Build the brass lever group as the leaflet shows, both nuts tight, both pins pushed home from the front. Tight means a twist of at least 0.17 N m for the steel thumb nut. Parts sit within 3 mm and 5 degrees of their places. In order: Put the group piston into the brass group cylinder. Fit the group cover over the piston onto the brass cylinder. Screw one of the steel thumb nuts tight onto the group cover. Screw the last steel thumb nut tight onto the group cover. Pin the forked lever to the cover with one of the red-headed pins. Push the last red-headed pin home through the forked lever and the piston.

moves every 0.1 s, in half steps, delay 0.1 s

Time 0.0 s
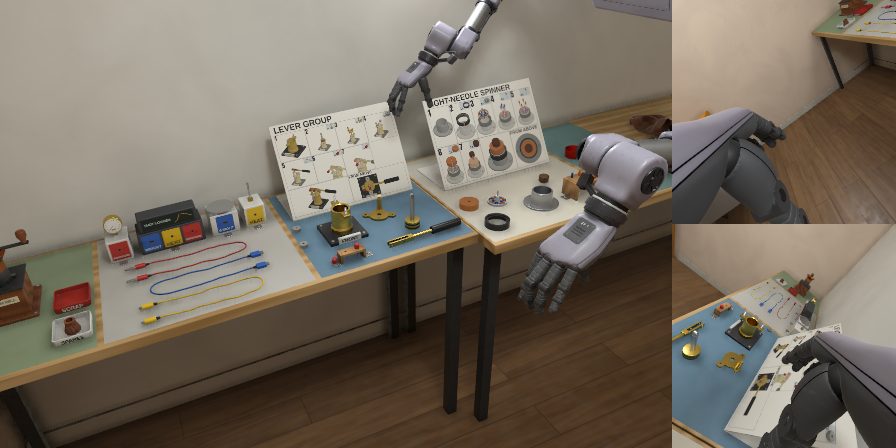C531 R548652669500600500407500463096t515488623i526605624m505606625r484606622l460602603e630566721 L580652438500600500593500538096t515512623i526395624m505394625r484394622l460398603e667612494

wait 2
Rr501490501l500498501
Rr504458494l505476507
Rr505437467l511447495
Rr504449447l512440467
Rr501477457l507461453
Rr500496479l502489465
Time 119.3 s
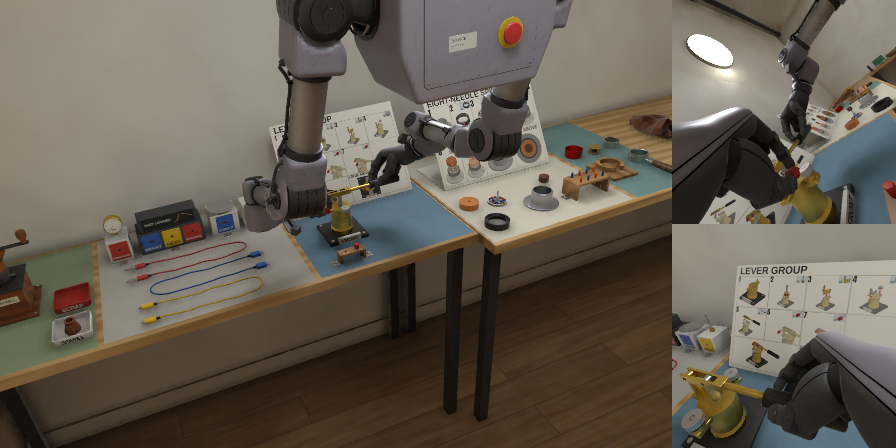C531 R514687620443579477461499592016t515529624i522560625m505561625r488542556l472540551e576625536 L478688585540576552444565448000t515464624i521444625m505455563r488457556l472459551e472625489

L531492529480500551500
L527492531480500549500
L516494530486500534500
L508498528493500517500t505484494
L500500518497500508500
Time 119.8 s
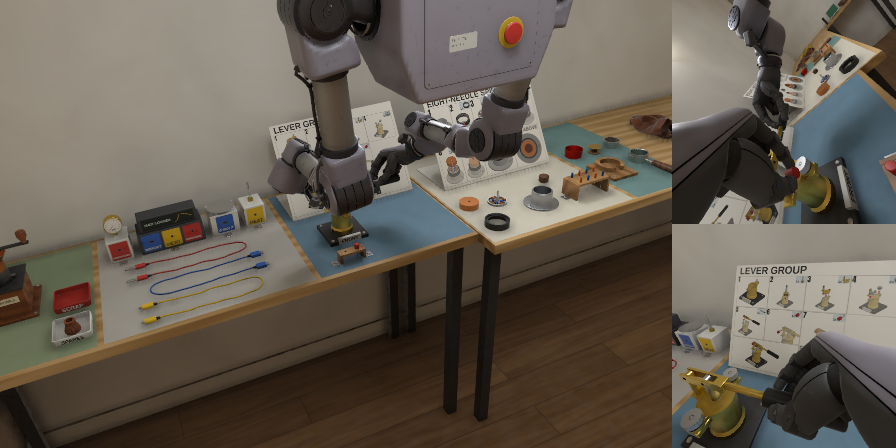C531 R515687621443579477461499592016t516529624i522560625m505561625r488542556l472540551e576625536 L484687592508592539426531441000t515464624i521444625m505455563r488457556l472459551e494626492

L501500506
hold
hold
L498498505
L495498512500502500500
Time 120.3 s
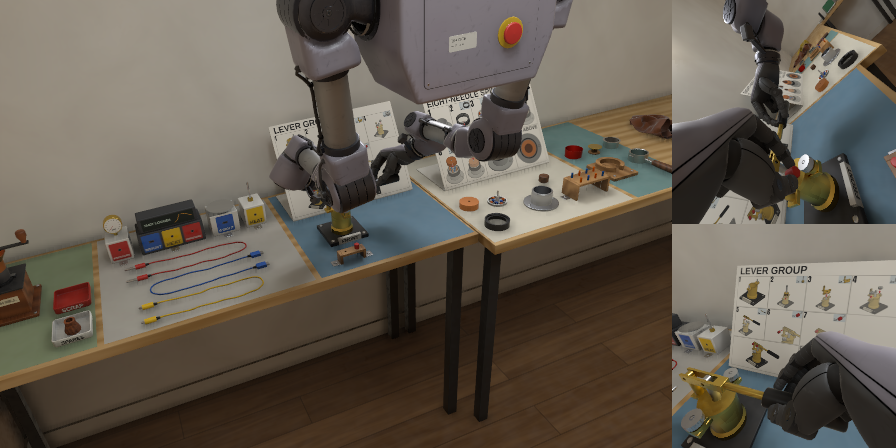C531 R514687620443579477461499592016t516529624i522560625m505561625r488542556l472540551e576625536 L483687594506592538425529441000t516464624i521443625m505455563r488457556l472459551e496625495

L494498514
L495500512
L496500509
L496500509
hold
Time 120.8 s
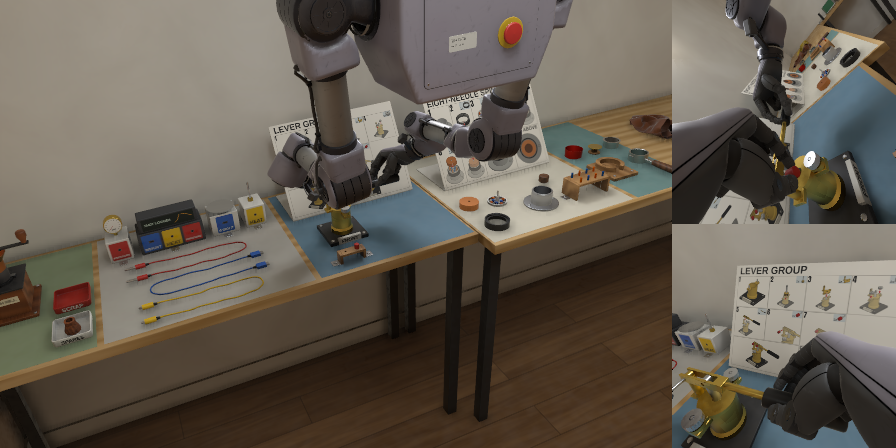C531 R514687621443579477461499592016t516529624i522560625m505561625r488542556l472540551e576625536 L482687597506592538424529441000t516464624i521443625m505455563r488457556l472459551e494625498

hold
hold
hold
L498500505
L497500511
L495498516
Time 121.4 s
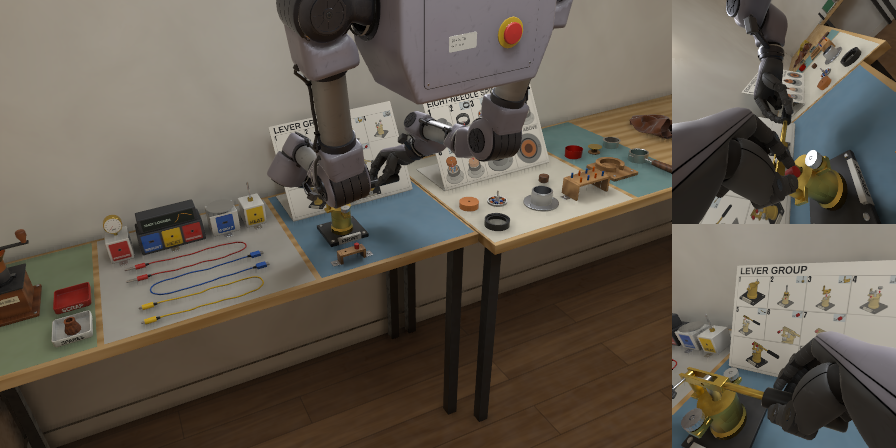C531 R514687620443579477461499592016t516529624i522560625m505561625r488542556l472540551e576625536 L482687598506592538424529441000t516464624i521443625m505455563r488457556l472459551e493625499

L493498517t503485494
Rm500484492r500501499 L493500517
L492500515
L496500509
L499500503
